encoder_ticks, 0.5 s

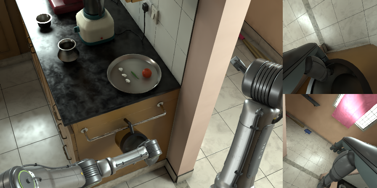R joints 120 8 37 14 -116 26, 709 26 1520, 0 0 -100, 100 0 0, 114, tips 18 -13 147, 25 124 148, 5 125 149, -15 125 145, -33 123 122. L joints 30 20 52 -2 -73 -70, 650 550 621, -9 83 -55, -37 48 79, 0, tips 16 -48 146, 21 -63 148, 5 -62 147, -15 -61 145, -32 -63 130. Torso joints 718. Camera 209 -244 2166, 30 57 -77, 90 -42 4
3418,2141,2470,2203,724,2343,114,18,-13,147,25,124,148,5,125,149,-15,125,145,-33,123,122,2389,2280,2641,2022,1216,1250,0,16,-48,146,21,-63,148,5,-62,147,-15,-61,145,-32,-63,130,718

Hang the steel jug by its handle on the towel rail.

3419,2140,2466,2202,727,2342,114,18,-13,147,25,124,148,5,125,149,-15,125,145,-33,123,122,2381,2267,2622,1954,1274,1268,0,19,-69,137,23,-44,139,5,-59,145,-15,-62,145,-32,-63,130,717
